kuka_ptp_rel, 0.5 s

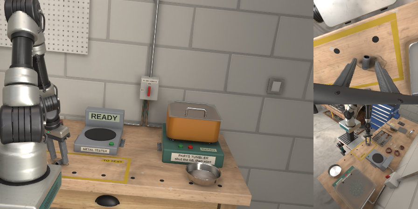R joints -21 29 -17 139 -27 1 60, 396 -4 31, 23 -12 -97, 45 89 0, 53. Torso joints 273. Camera -882 -362 695, 96 -2 -29, 1 -100 10

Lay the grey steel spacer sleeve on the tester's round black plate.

PTP_REL {A1 0.07, A2 1.39, A3 -0.13, A4 -0.41, A5 0.23, A6 -1.01, A7 -0.11}
GRIP(13.5)
